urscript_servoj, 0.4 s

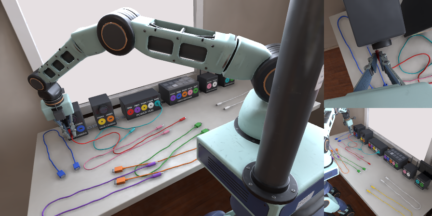R joints -48 68 -7 50 -6 53 50, 571 479 844, 25 -1 -97, -1 -100 0, 10. Torso joints 366. Base. Camera -208 390 1303, 79 -36 -50, -46 -88 -10
servoj([-0.8445, 1.1835, -0.1169, 0.8688, -0.1000, 0.9205, 0.8776])
rq_move(236)
set_torso([0.366])
set_base([0.000, 0.000, 0.0000])

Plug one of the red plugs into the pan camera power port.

servoj([-0.8411, 1.1899, -0.1171, 0.8582, -0.0995, 0.9233, 0.8755])
rq_move(254)
set_base([0.000, 0.000, -0.0001])
